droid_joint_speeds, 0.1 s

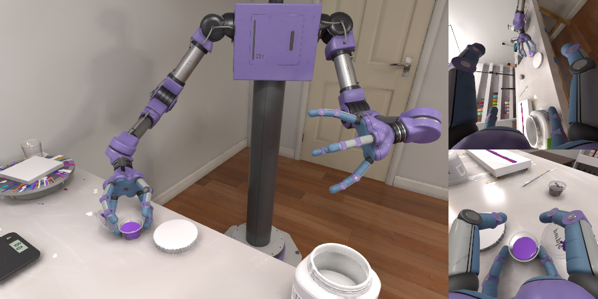R joints 5 37 76 97 -41 87, 699 -471 60, 82 32 -47, -5 -78 -63, 99, tips 0 -59 179, 59 0 179, 0 59 178, -59 0 179. L joints 28 10 81 122 -116 27, 642 86 276, 5 -96 -28, -87 9 -48, 195, tips 0 110 179, 110 0 179, 0 -111 179, -110 0 179. Camera 1407 -180 637, -90 -2 -43, -2 100 1

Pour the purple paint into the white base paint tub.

[-0.01, 0.00, -0.02, 0.11, 0.04, -0.12, 0.49, 0.000, 0.000, 0.000, 0.000, 0.000, 0.000, 0.000, 0.000, 0.000, 0.000, 0.000, 0.000, 0.00, 0.00, 0.01, 0.00, 0.00, 0.00, 0.00, 0.000, 0.000, 0.000, 0.000, 0.000, 0.000, 0.000, 0.000, 0.000, 0.000, 0.000, 0.000]
